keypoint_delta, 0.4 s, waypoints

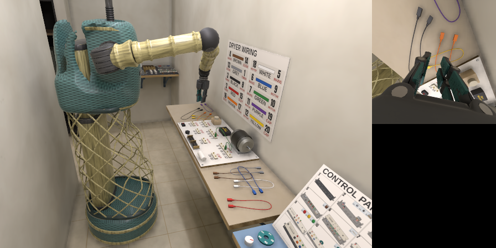R 134 611 1645, -5 100 -8, 81 -1 -59, 26. Base. Camera 1589, 2 45 90, 100 -3 0

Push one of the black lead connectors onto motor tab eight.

R478533602508500515493500499 B500500500
